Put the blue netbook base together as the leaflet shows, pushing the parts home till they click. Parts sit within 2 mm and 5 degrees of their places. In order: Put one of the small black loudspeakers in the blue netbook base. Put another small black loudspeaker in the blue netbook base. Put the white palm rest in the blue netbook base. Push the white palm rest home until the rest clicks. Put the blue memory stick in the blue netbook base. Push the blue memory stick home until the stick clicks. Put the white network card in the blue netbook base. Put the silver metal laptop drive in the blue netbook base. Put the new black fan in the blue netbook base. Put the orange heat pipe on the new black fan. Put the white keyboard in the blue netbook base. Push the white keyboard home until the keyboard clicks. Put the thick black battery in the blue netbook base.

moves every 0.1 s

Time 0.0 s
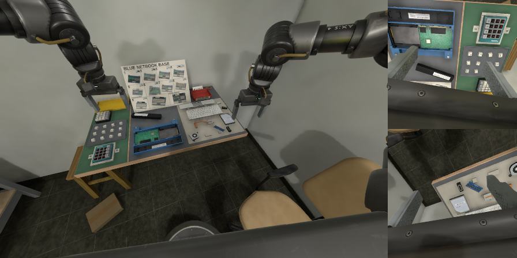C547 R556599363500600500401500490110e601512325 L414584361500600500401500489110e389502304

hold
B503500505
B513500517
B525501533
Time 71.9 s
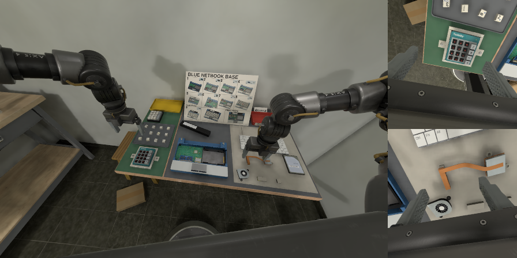C548 R572639334499600500599500486086e623540318 L424612353500600500599500487110e386517311

R564500495
R565500495
R565500496e534506452
R565500496e531508452
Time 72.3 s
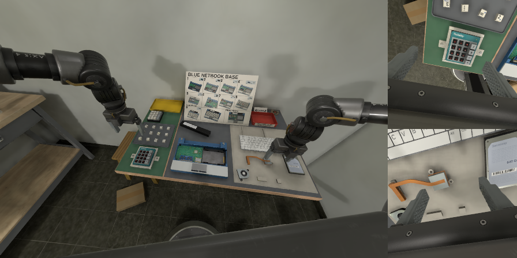C547 R599639332500600499599500486086e641543298 L424612353500600500599500487110e386517311

R559500496e523514458
R550502496
R533506498
R517506501
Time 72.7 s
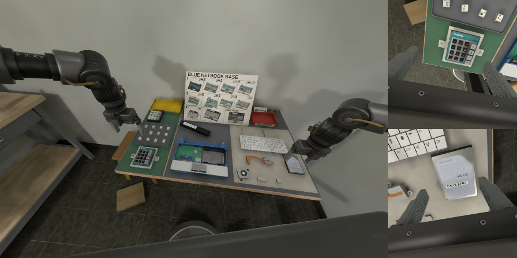C547 R619640331499600499599501486086e648547284 L424612353500600500599500487110e386517311

R506504501500499499500
R501501500
hold
hold
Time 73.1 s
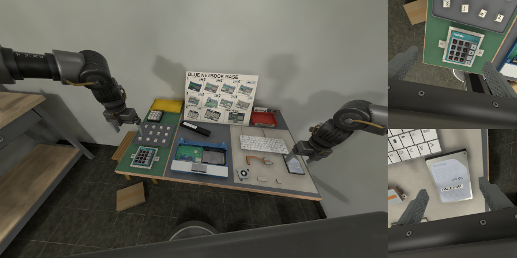C548 R621641331500600499599500486086e649548283 L424612353500600500599500487110e387517311

R499509500
R499518501501501500500
R499521501
R500517500
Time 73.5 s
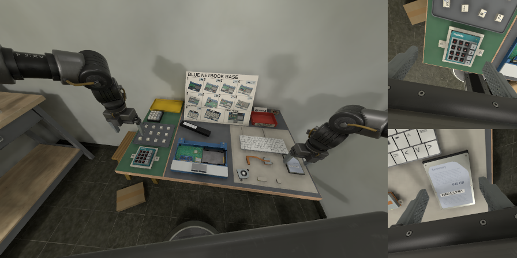C548 R621647331500600500599500485086e648549285 L424612353500600500599500487110e386517311

R500510500
hold
hold
hold
hold
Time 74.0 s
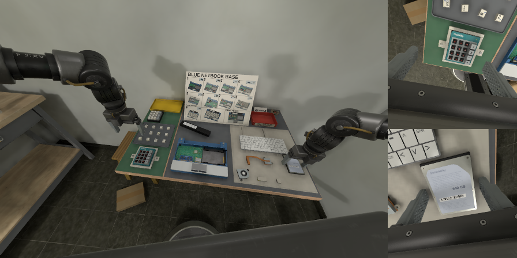C547 R621649331500600500599500486086e648550285 L424612353500600500599500487110e387517311

R500500500500500500460
R500500500500500500460
R500500499500500500460
R500499500500500500460
